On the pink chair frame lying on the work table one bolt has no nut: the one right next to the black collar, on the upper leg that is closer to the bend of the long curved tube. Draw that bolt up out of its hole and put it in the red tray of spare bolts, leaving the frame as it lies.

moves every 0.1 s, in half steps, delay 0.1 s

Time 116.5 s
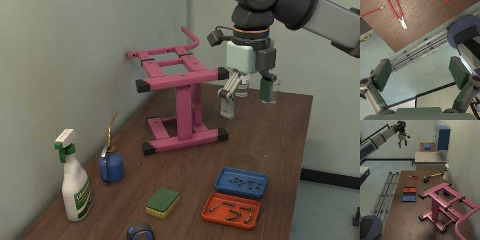C528 R534593435500600498576502565096e556547442

hold
R497502516
R495504540501502502500
R490506574502504506500
R488506602503504509500
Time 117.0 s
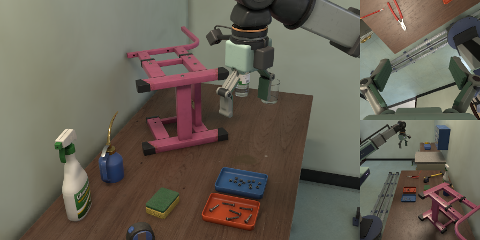C528 R533594439499600498576502565096e555547444

R486508620504506516500
R483508631503506520500
R483510636504506524500
R483510638505506526500
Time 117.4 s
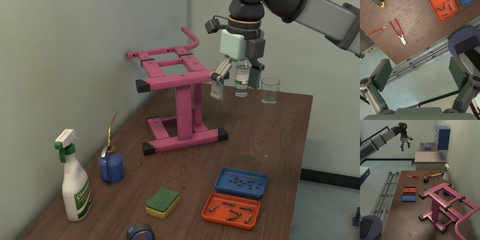C528 R530595459490599499578509562096e558549460

R483510638504508524500
R483510638504508522500
R482510638504508518500
R482510638505508513500
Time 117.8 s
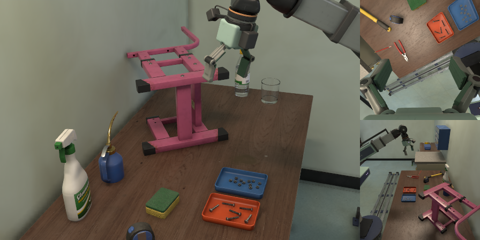C528 R527597484476597501578519559096e562552479

R483510638505510509500
R483510638506510504500
R483510638506510500500
R483510638506510500500
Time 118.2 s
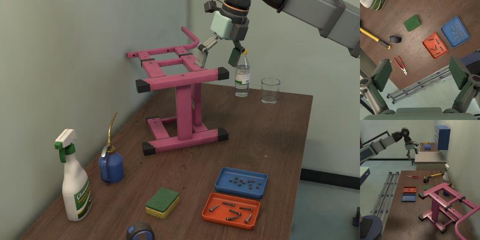C528 R523599508471596505581521555096e562554498

R483510638506510498500
R485510637508510497500
R485510637507510495500
R483510638507510495500
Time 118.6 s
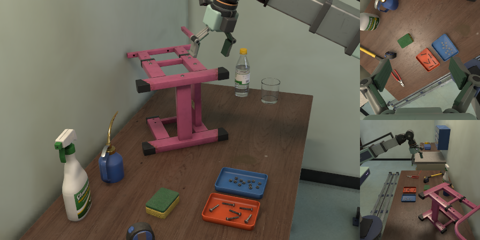C528 R520600532473596510584518551096e558555516

R484510640508510493500
R486510639508510493500
R486510639510510492500
R485510637510510492460
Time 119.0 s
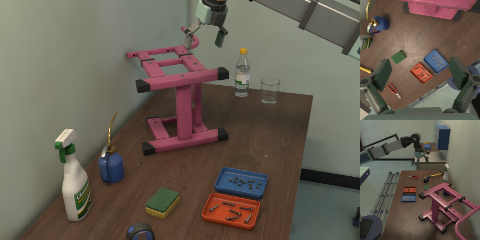C528 R517602556477596515587513547096e551556535

R485510637510510492460
R483512638510510492460
R486512639510510492500
R486516639510510492500
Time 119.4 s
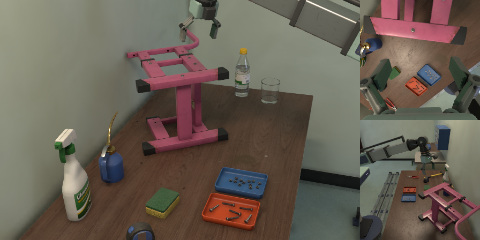C528 R514604580483596522590506542096e545557553

R485520637511508494500
R485524637511508496500
R485530635509508497460
R486536633510508499500
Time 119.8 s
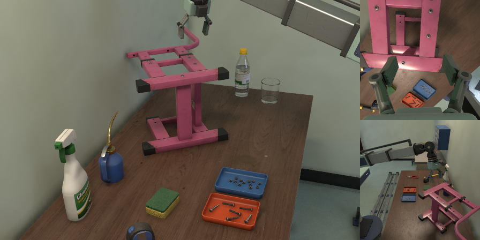C528 R511608604488595528593501538065e538559572

R486540626508508499500
R487546619509506501500
R488550604506506500500
R489552589504504501500
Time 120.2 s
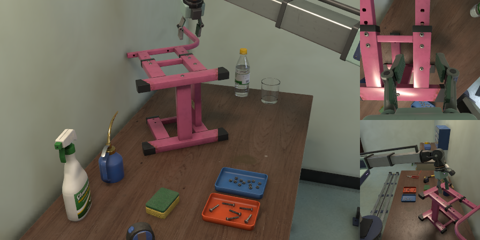C528 R508615626489594533594499534055e533566590

R493548568
R495542553
R497532533503500501500
R497516516
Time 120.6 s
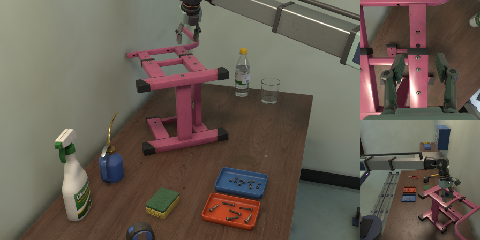C528 R506623638490593534595498532055e531574601

hold
hold
hold
R499510498500500500463
R499520496
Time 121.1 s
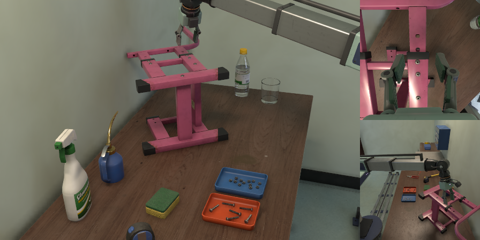C528 R506625639489593535595499532055e530576603

R495532493
R494538489498502501500
R494536489
R495530493
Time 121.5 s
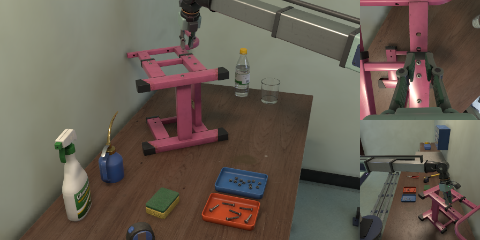C528 R505629638490593535595499532017e530580602

R499522496
R499518498
R499512498
R500510500
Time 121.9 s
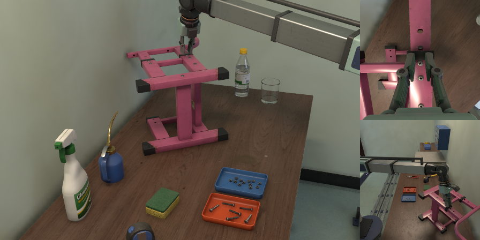C528 R505634637489593535595499531018e530584601

hold
hold
R500506500500500500491
R500506500500500500491
R500506500500500500491
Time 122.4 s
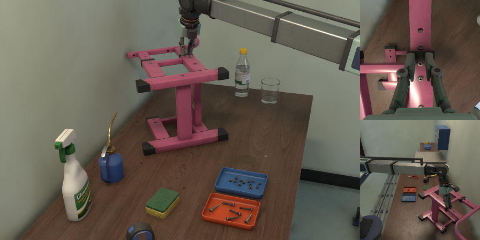C528 R505634637489593535595499531018e530584601

R498504501500500500489
hold
hold
hold
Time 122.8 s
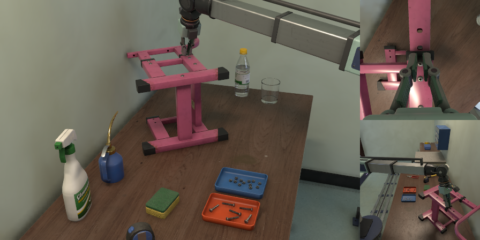C528 R505634637489593535595499531009e530584601

R498500501
R498494501
R498488501
R500478500
R498470501
R498464501
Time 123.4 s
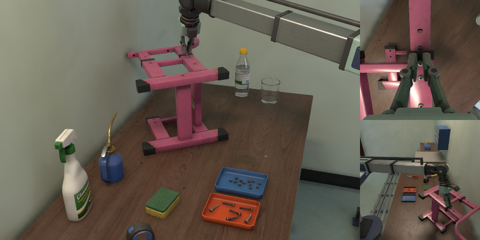C528 R505633637490593535595499531009e530583601

R500458500
R500456500
R500470500
hold
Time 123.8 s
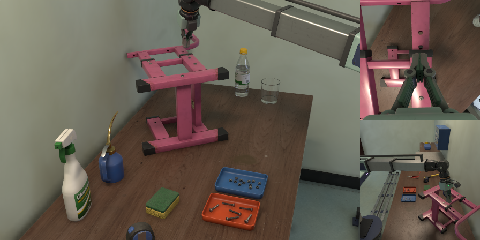C528 R505626637489593535595499531000e530577601

hold
R500512500500492500517
R500524500500484500500
R502536499500472500500
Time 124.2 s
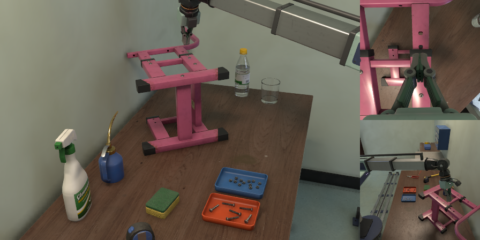C528 R505624637489593535595499531000e530575601

R502540499500464500500
R502536499500466500500
R500530500500476500500
R500522500500488500500
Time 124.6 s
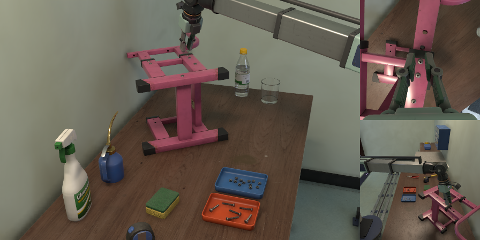C528 R505631637483593532587499549017e533581602

R499518498
R500514500
R500510500
R500506500
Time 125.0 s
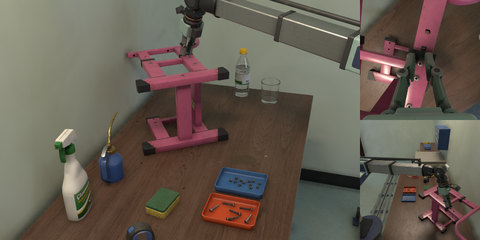C528 R505634637481593531584499554017e534584603

hold
hold
R500506500500500500492
hold
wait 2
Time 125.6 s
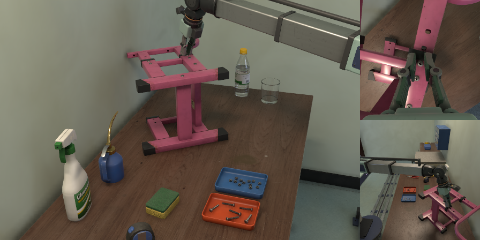C528 R505634637481593531584499554011e534585603

R500506500499500498497
hold
hold
R500502500
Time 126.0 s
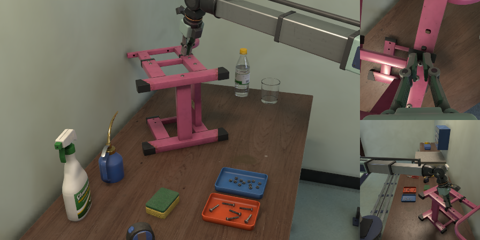C528 R505634637481593531584499554010e534584603

R500498500
R500492500
R500484500
R500474500
R500466500
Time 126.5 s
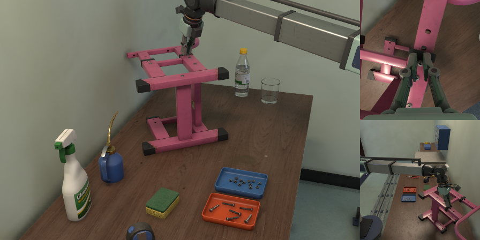C528 R505633637481593531584499554010e534583603

R498460501
R498454501
R498454501
R500460500
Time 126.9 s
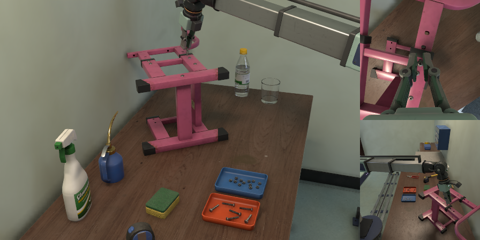C528 R505627637481593531584499554010e534578603

R500474500
hold
hold
hold
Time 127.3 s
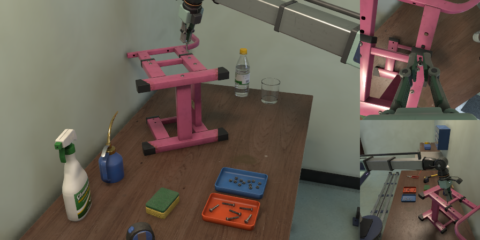C528 R505621637481593531584499554010e534573603

R505490477498498501500
R508480452
R514466421498496501500
R517458400
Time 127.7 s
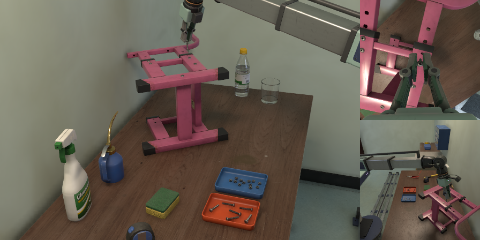C528 R506619632481593530584499555010e535571600

R518454385497496499500
R519452376496494499500
R520460372496492499500
R521468369494492500500
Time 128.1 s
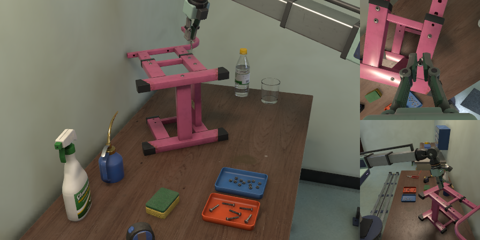C528 R509611612480594528582500557010e539565584

R522480367494492500500
R522488365494492500500
R522496365494492500500
R521500363494492500500
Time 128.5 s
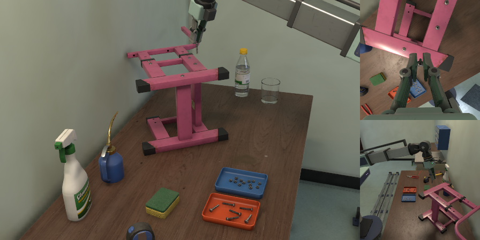C528 R514608589479595524579502561010e545561565

R521500363494492500500
R524500364494492500500
R524500364494490500500
R522502365494490500500
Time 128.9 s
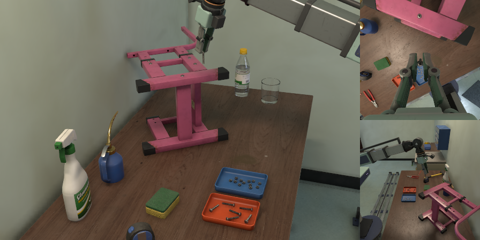C528 R518607565478595520576504565010e551561545

R521502363494490500500
R521500363494490500500
R522500365494490502500
R522500365494490502500
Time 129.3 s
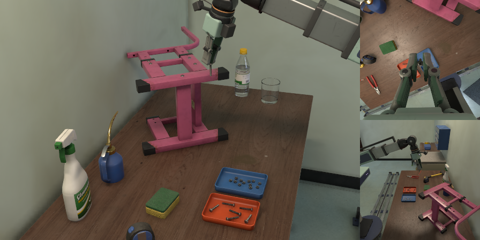C528 R522608541476596516572506569010e557561526

R522500365494490502500
R522500365494490500500
R524500364494490500500
R522504365494490500500
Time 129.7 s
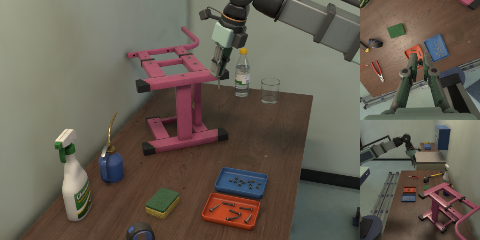C528 R526608521475596512568509572010e563562507

R521520369494492502500
R519544381494492502500
R514578410494492502500
R509606442494492502500
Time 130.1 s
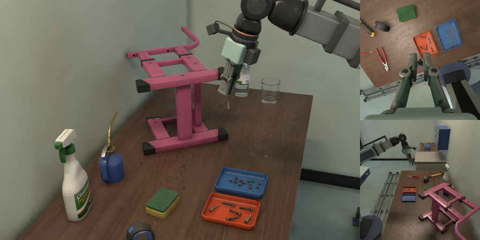C528 R530612495473596508564512576010e568565490

R505626473494492502500
R503634490494494502500
R501636497496494501500
R500636500496496501500
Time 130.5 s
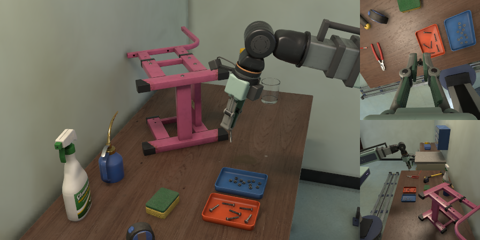C528 R531634490472596504561514578010e571582485

R500636500498496501500
R500634500
R500630500
R502622499
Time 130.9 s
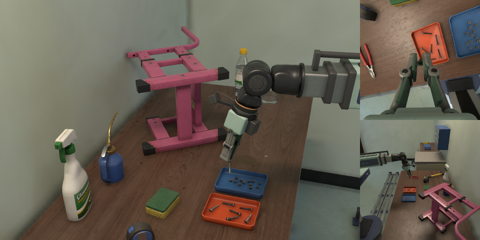C528 R531658490472596502559515579010e572602486

R502608499
R502594499
R500576500
R500558500
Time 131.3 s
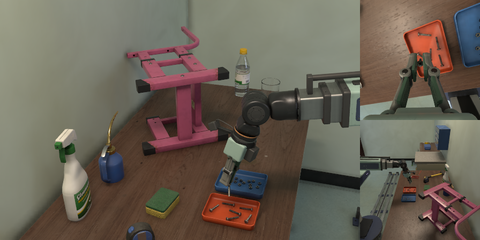C528 R531677490472596502559515579010e572618486

R501536502
hold
hold
hold
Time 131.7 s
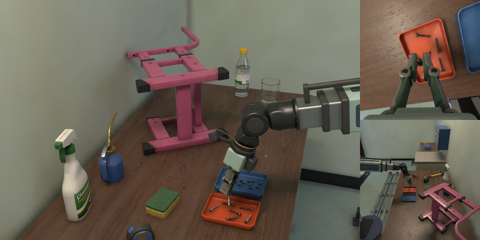C528 R531683490472596502559516579010e572624486

R499514498
R499530498
R499540498
R499538498
R502530499
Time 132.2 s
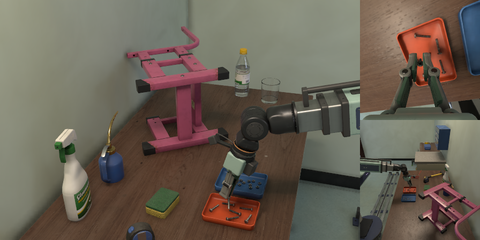C528 R531687490472596502559515579010e572628486

R500524500
R500518500
R500514500
hold
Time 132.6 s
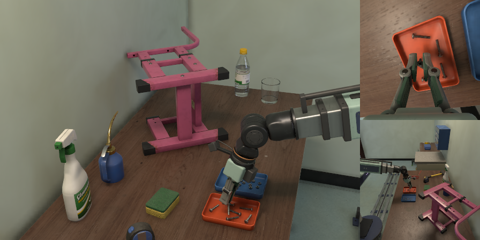C528 R531692490472596502559515579010e571632486

hold
hold
R500500500500500500515
hold
hold
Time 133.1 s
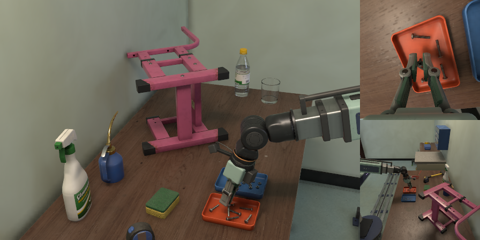C528 R531693490472596502559515579010e571632486

hold
R500496500
R506476500
R515450499500500500537
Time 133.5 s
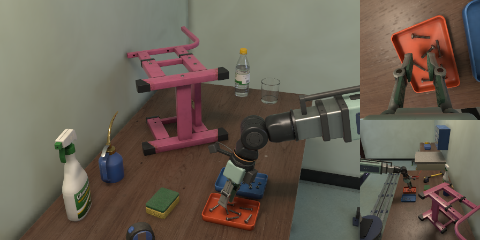C528 R531693490472596502559515579025e571632486

R523422498
R527406497
R527404497
R525412498
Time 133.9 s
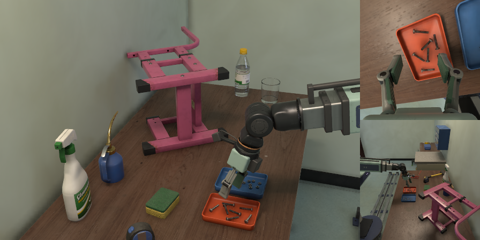C528 R534681490472596502559515579062e575623486

R521426499
R515442499
R508464499
hold
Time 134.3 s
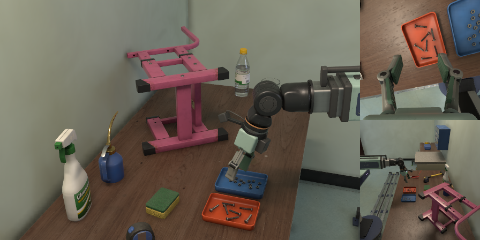C528 R538667489472596502559515579062e579612486

hold
hold
hold
hold
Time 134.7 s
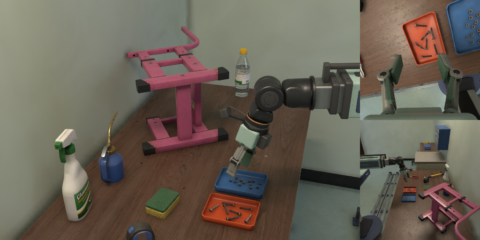C528 R539665489472596502559515579062e579610486

hold
hold
hold
hold
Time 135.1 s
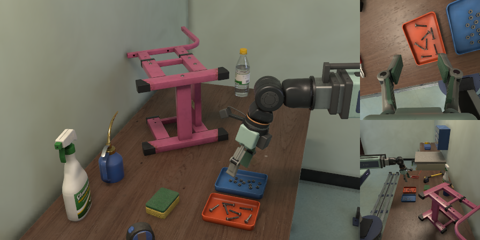C528 R539665489472596502559515579062e579610486

hold
hold
hold
hold
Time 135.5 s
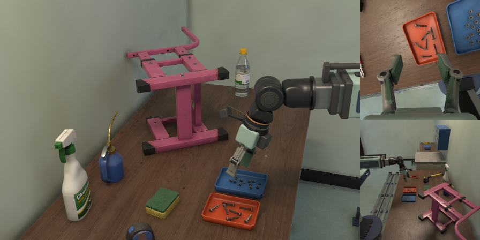C528 R539665489472596502559515579062e579610486

done
